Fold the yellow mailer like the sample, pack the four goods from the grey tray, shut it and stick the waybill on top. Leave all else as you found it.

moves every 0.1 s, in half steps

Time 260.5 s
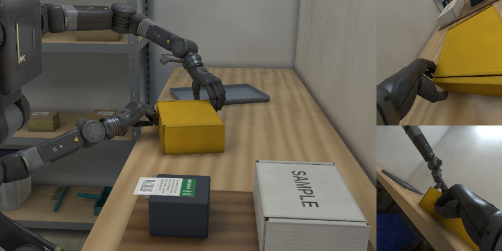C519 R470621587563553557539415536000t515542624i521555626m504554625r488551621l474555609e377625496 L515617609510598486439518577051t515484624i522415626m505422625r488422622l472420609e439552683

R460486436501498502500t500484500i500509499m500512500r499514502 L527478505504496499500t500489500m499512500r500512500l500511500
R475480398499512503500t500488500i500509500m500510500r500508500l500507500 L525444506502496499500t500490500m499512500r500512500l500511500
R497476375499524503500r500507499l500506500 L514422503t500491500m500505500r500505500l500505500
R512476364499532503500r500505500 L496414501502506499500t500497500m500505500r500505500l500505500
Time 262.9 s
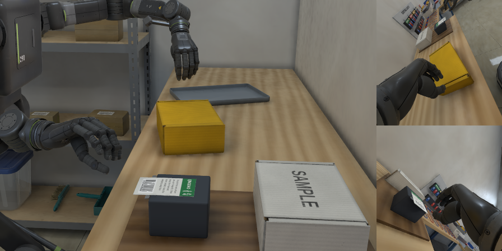C519 R462598454568556453561421494023t515528624i521566625m504566625r487566622l473569610e339611480 L493590611502600492479509597018t515470624i521436626m504436625r488436622l472434609e433543691

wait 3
R499498503
hold
hold
R498498501
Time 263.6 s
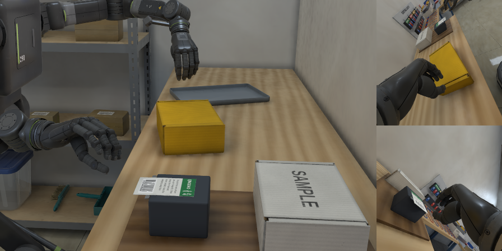C519 R461598454568556453561421494023t515528624i521566625m504566625r487566622l473569610e338611481 L493590611502600492479509597018t515470624i521436626m504436625r488436622l472434609e433543691

hold
hold
R511524496498502482500
R525550493496502465500
R537564497497500463500
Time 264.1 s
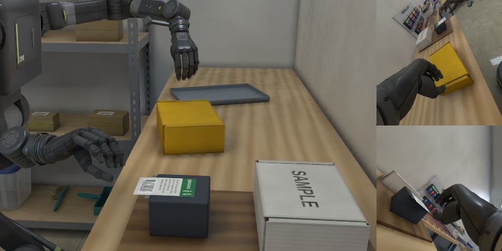C519 R464603453574546451550413495023t515528624i521566625m504566625r487566622l473569610e341619492 L493590611502600492479509597018t515470624i521436626m504436625r488436622l472434609e433543691

R543550501497498469500
R542530499
R542516498
R539508496499500498500
